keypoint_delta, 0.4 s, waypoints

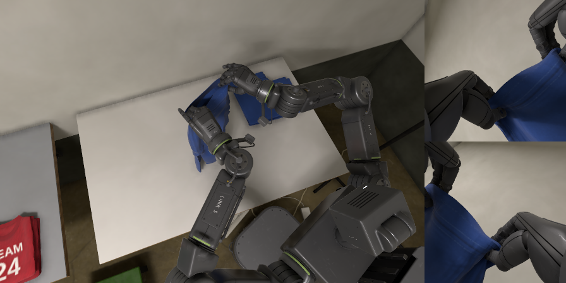R 35 609 450, -69 62 37, -55 -79 29, 1, tips 13 27 103, 18 40 105, 3 40 106, -11 38 102, -23 70 92. L -44 609 353, -49 61 62, 37 79 -49, 0, tips 14 -27 103, 18 -39 105, 3 -38 105, -10 -38 102, -24 -73 93. Base. Camera 1080, 1 92 40, 100 -1 0

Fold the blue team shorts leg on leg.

R500475500497496502502503499t506538476i496475485m502486491r500500500 L500476500t505463477i496524485m501512492r500499500l500499500
